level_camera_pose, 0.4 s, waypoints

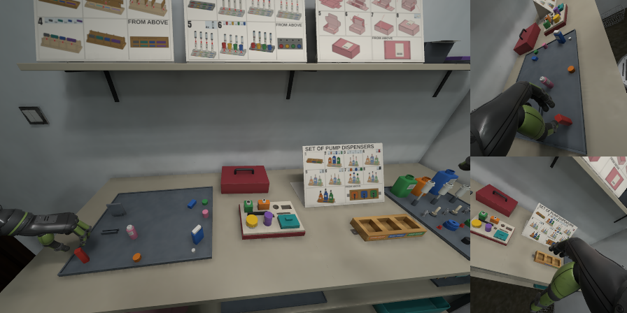R 383 141 159, 0 100 -1, 17 1 99, 96, tips 15 -12 123, 21 106 124, 4 106 125, -13 107 122, -28 104 102. L -520 501 294, 0 100 1, -82 0 -58, 24, tips 15 -27 124, 24 -66 126, 6 -66 125, -10 -40 66, -22 -38 59. Base. Head 10 30. Camera 605, 0 50 86, 100 0 0
R596535290500600499517501599096t500500500i500500500m500500500r500500500l500500500 L370625323500600501418500442024t500500500i500500500m500500500r500500500l500500500 B500500500 E500500

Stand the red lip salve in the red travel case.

L369634323500600500418500442025m500500499
